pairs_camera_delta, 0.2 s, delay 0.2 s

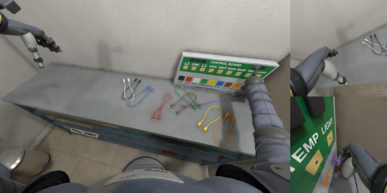R 720 -51 702, 16 7 99, 96 21 -17, 1, tips 16 35 106, 18 57 109, 6 45 63, -10 43 55, -22 42 51. L -382 -161 392, 0 62 79, 3 78 -62, 96, tips 15 12 123, 21 -106 124, 4 -106 125, -13 -107 122, -28 -104 102. Base. Head -2 52. Camera 596, 0 -62 -78

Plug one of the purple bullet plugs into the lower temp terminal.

R: position x=+1 y=-10 z=+6 rotation rx=+2.0 ry=+1.0 rz=+0.5 grip=-1 thumb thumb_x=+5 thumb_y=+19 thumb_z=-12 index index_x=+5 index_y=-19 index_z=-14 middle middle_x=+0 middle_y=+0 middle_z=+0 ring ring_x=+0 ring_y=+0 ring_z=+0 little little_x=+0 little_y=+0 little_z=+0 | L: position x=+0 y=-1 z=+2 rotation rx=-0.1 ry=+0.0 rz=+0.0
